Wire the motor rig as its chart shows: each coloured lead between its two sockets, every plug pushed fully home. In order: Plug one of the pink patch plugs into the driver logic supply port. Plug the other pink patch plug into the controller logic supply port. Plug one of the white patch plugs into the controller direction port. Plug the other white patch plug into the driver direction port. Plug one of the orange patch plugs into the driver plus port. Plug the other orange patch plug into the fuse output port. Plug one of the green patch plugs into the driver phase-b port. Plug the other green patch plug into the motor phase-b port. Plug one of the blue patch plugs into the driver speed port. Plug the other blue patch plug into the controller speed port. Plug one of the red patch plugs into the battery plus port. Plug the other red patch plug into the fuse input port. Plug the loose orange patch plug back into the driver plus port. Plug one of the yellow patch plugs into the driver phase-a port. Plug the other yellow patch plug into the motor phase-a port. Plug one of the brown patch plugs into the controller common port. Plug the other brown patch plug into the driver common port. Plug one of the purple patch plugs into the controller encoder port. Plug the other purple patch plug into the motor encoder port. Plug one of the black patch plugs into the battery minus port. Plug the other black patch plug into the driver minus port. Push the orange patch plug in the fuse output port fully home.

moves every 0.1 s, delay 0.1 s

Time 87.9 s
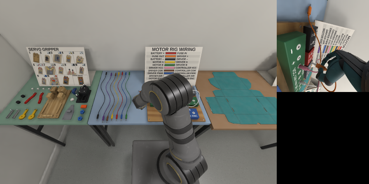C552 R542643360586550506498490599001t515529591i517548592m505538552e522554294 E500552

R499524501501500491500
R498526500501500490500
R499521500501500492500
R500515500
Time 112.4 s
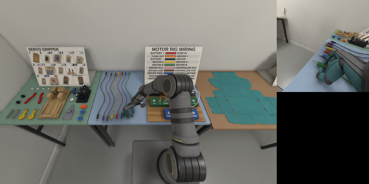C552 R485673334499586449400500500003t516530590i515555591m505536562e537574318 E500552

Rt500507496i501492497
R501499500t500506497m500500497
R501494500t500506498
R501487500m500500497
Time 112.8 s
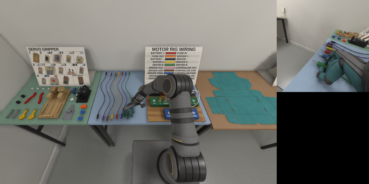C552 R485673334499586449400500500000t516532588i515552589m505536559e538574318 E500552

R500479500t500503499i500497499
R500479500t500501500i500499500m500500497
R500484500
hold
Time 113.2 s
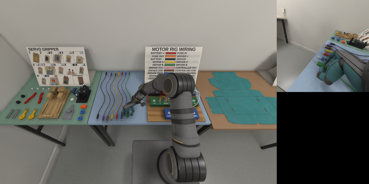C552 R485668333500586449400500500000t515532589i515552590m505536555e537570316 E500552

Rt500502499i500497499m500501499
hold
Rm500501499
hold
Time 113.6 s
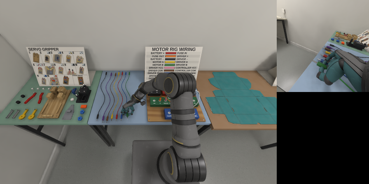C552 R485667334500586449400500500001t515531589i515552590m505537554e537570315 E500552

R501492500t501505498i501495499
R501479500t501507497i501493498
R504460500e506476482
R510441500i501493497m500500499e508467472
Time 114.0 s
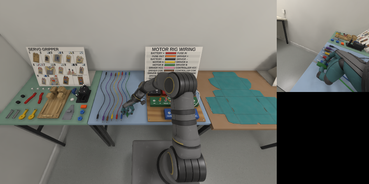C552 R485663334500586449400500500000t515532589i515551591m505537554e538568314 E500552

R519428500t501508496i502492496e511462463
R528422500t501510495i502490495e511462458
R535420499t501512494i502489494e511465456
R540420499t502513493i502487493e510470457
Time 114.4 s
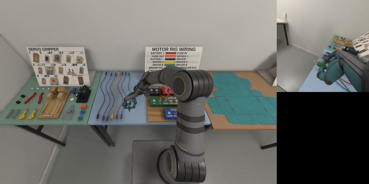C552 R492639334499586449400500501000t515532589i515551591m505537553e541555301 E500552

R543421499501499500500t502515491i503486492
R544421500505499501500t502516490i503484490
R544421500512498503500
R544420499521497506500
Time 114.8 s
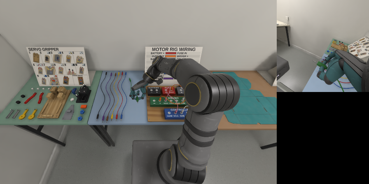C552 R503618334499588452400499500000t515533589i515551591m505537553e543548290 E500552

R549426500529496508500t503516490
R557436502535495509500
R562462507539494510500
R563495511541494510500
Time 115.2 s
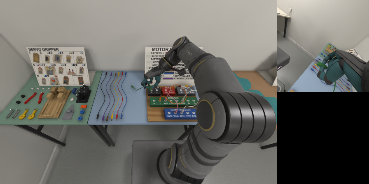C552 R520594336491599486401490494000t515533589i516551591m505537553e542542270 E500552

R560527514542494511500
R555547516543494511500
R551557517543495510500
R550560517544495510500
